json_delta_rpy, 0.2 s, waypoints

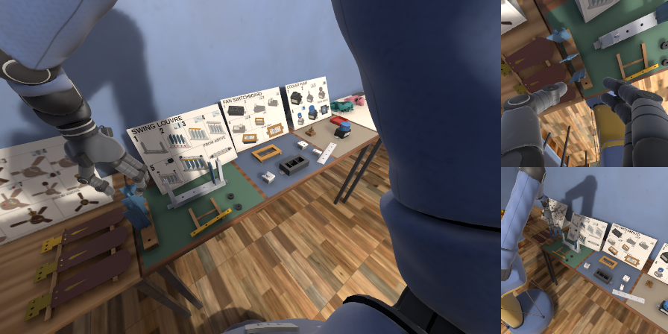R 535 263 224, 0 0 -100, -9 -100 0, 62, tips 0 -43 177, 15 41 178, -15 42 178. Base. Camera 137 -20 589, 73 -17 -66, -23 -97 0

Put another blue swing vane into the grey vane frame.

{"arm": {"position": {"x": -12.3, "y": 18.7, "z": -23.0}, "rotation": {"roll": 0.5, "pitch": -0.1, "yaw": 8.5}, "grip": 0.41, "thumb": {"thumb_x": 0.0, "thumb_y": 0.2, "thumb_z": 0.1}, "index": {"index_x": 0.0, "index_y": 0.4, "index_z": 0.0}, "middle": {"middle_x": 0.0, "middle_y": 0.4, "middle_z": 0.1}}, "base": {"forward": 0.0, "left": 0.3, "turn_left": 0.0}}
